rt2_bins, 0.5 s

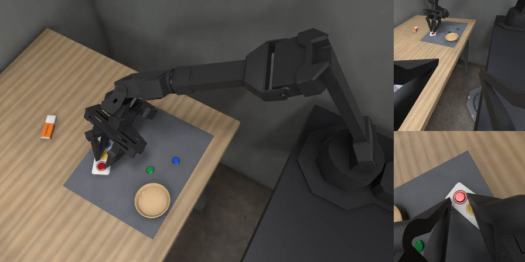R 550 -191 23, 10 56 -82, 98 -20 -1, 26. L 244 107 157, 34 -79 -52, -93 -21 -29, 66. Camera 248 -44 739, 19 -40 -90, -87 -48 2

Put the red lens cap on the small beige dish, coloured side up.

0 129 132 123 128 127 128 154 128 128 128 128 128 128 0
